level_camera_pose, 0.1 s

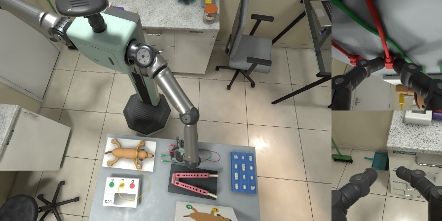R -740 1009 1084, -8 53 85, 99 -1 11, 23, tips 0 -21 145, 23 103 129, 0 19 147, -23 102 129. L -6 1246 126, -56 77 31, -49 0 -87, 8, tips 0 16 144, 23 -100 132, 0 -9 145, -23 -99 132. Base. Camera 1263, -4 94 33, 100 4 0
R315752521492553585599499511023t500500500i500500500m500500500r500500500 L499812281444577531451500413008t500500500i500500500m500500500r500500500 B500500500

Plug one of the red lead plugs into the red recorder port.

Ri500501500 L499812282445577532451501413000t500477489i500507506m500531481r500507505
